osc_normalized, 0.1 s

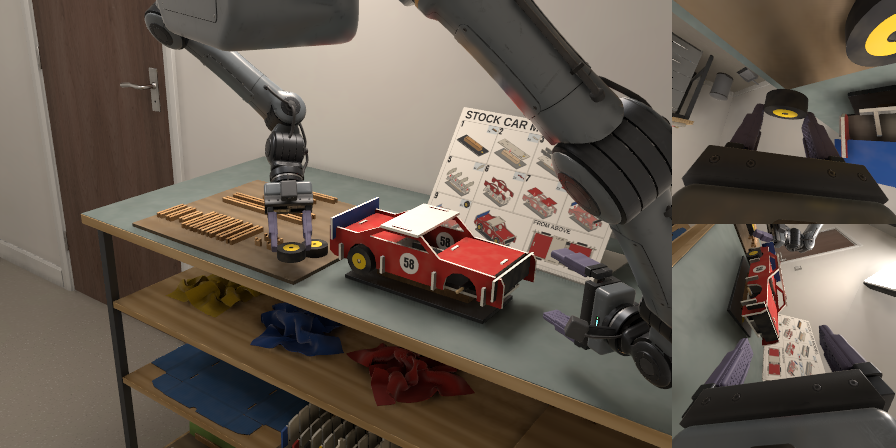R 396 -205 130, 8 100 0, 0 0 100, 94. L 164 261 73, -26 -65 -71, 93 -36 0, 54. Base. Camera -360 -893 610, 44 82 -37, 88 -47 0

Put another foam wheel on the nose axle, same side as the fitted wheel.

[0.000, 0.000, 0.000, 0.000, 0.000, 0.000, -1.00, 0.005, -0.018, 0.142, 0.007, -0.023, -0.006, -0.03, 0.000, 0.000, 0.000]
